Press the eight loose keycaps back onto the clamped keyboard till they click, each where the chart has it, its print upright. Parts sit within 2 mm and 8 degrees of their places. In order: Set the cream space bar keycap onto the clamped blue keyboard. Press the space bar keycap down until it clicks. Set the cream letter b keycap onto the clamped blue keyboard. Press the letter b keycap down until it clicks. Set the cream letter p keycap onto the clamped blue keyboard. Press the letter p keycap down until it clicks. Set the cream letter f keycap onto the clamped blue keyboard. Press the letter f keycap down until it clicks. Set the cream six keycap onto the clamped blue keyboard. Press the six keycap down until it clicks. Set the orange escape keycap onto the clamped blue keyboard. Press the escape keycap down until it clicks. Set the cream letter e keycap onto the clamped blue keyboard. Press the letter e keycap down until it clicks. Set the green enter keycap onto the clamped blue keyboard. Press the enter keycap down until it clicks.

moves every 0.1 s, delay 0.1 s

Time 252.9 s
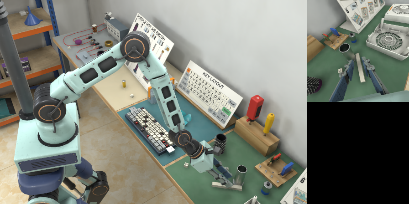C541 R576754425569572489485500401031e491629462

R501510500
R500508500
R500505500
R499503500
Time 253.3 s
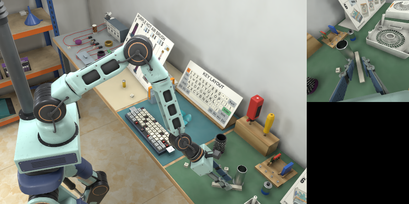C541 R576758425569572489485500401031e493633463

hold
R500500500
R500500500500500500476
hold
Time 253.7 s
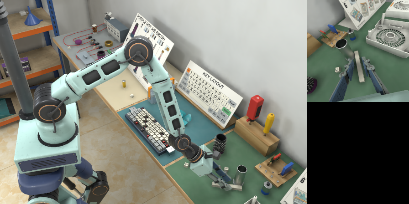C541 R576759425569572489485500401031e493633464

hold
hold
hold
hold
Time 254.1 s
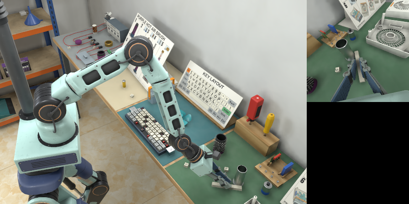C541 R576759425569572489485500401012e493633464

R501501500
hold
hold
R500500500500500500528
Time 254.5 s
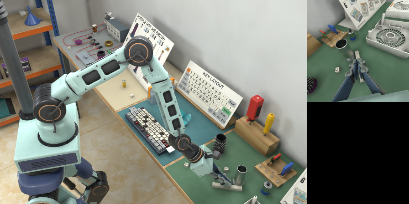C541 R576759425569572489485500401004e493633464

hold
hold
hold
hold
